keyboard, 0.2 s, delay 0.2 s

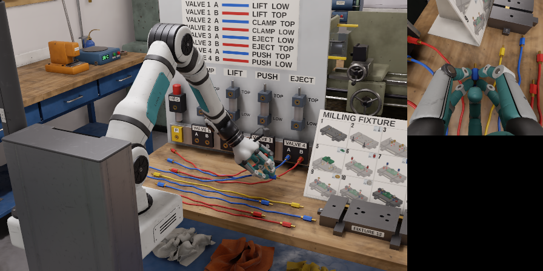R 193 730 1432, 65 75 -15, -72 53 -45, 21, tips 0 -25 147, 23 -7 147, 6 8 145, 12 -17 93, -10 -4 145. Base. Camera 799, -1 38 93, 100 3 0

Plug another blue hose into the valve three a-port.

> a7 r5 w14 i1 q8 j3 x15
